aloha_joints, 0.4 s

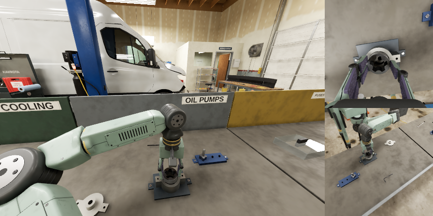R joints -51 110 65 124 59 98 112, 554 -103 72, 0 0 -100, -20 -98 0, 57. Torso joints 576. Base. Camera 248 -16 466, 92 -16 -35, -17 -98 0
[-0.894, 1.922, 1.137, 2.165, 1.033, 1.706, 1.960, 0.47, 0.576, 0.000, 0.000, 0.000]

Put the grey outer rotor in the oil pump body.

[-0.907, 1.949, 1.159, 2.172, 1.025, 1.670, 1.595, 0.37, 0.575, 0.000, 0.000, 0.000]
